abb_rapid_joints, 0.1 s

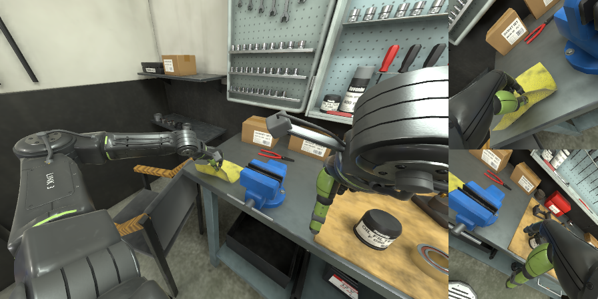R joints 123 15 -82 114 -90 98 -81, 361 23 1141, 0 0 -100, 100 0 0, 96, tips 15 -12 123, 21 106 124, 4 106 125, -13 107 122, -28 104 102. L joints -28 100 26 119 64 -51 49, 468 381 979, 11 2 -99, -99 -5 -11, 0, tips 16 -53 122, 16 -68 125, 6 -45 66, -10 -41 58, -22 -41 53. Torso joints 389. Camera 94 57 1381, 68 51 -52, 60 -80 0
T_ROB_R: MoveAbsJ [123.4,15.4,-82.1,114.5,-90.4,97.7,-81.2], vmax, fine, tool0;
T_ROB_R: g_MoveTo 96.0;
T_ROB_R: Set_thumb [14.9,-12.0,123.1];
T_ROB_R: Set_index [21.1,105.6,124.2];
T_ROB_R: Set_middle [3.9,106.3,125.3];
T_ROB_R: Set_ring [-12.6,106.7,121.6];
T_ROB_R: Set_little [-28.2,104.3,102.2];
T_ROB_L: MoveAbsJ [-28.1,100.4,25.5,119.1,64.4,-50.6,49.4], vmax, fine, tool0;
T_ROB_L: g_MoveTo 0.0;
T_ROB_L: Set_thumb [15.9,-53.3,122.3];
T_ROB_L: Set_index [15.7,-67.5,124.5];
T_ROB_L: Set_middle [6.2,-44.8,65.5];
T_ROB_L: Set_ring [-10.3,-41.4,58.1];
T_ROB_L: Set_little [-21.6,-40.9,52.6];
Set_torso [389.3];

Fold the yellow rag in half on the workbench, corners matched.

T_ROB_R: MoveAbsJ [123.5,15.2,-82.0,114.4,-90.2,97.8,-81.0], vmax, fine, tool0;
T_ROB_L: MoveAbsJ [-31.0,104.6,26.9,115.9,67.1,-48.0,49.6], vmax, fine, tool0;
T_ROB_L: Set_thumb [16.7,-61.6,119.3];
T_ROB_L: Set_index [16.7,-57.5,122.5];
T_ROB_L: Set_middle [6.2,-44.7,63.0];
T_ROB_L: Set_ring [-10.1,-42.3,56.3];
T_ROB_L: Set_little [-21.5,-41.9,51.8];
